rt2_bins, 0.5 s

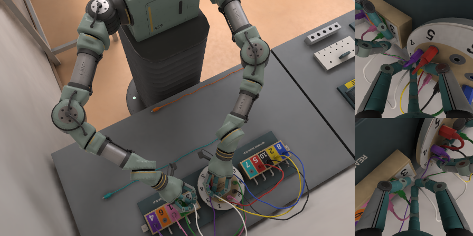R 709 -238 895, 66 39 -64, 55 33 77, 8, tips 0 -15 147, 8 6 144, -9 7 144. L 718 -144 894, 57 -51 -65, -48 44 -76, 9, tips 0 14 146, 8 -8 144, -9 -7 144. Base. Camera 716 -299 1868, -30 17 -94, 48 88 0

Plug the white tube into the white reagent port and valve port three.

0 130 129 133 128 128 128 255 128 128 128 128 128 128 128 128 128 129 127 133 128 128 128 255 128 128 128 128 128 128 128 128 128 128 128 128
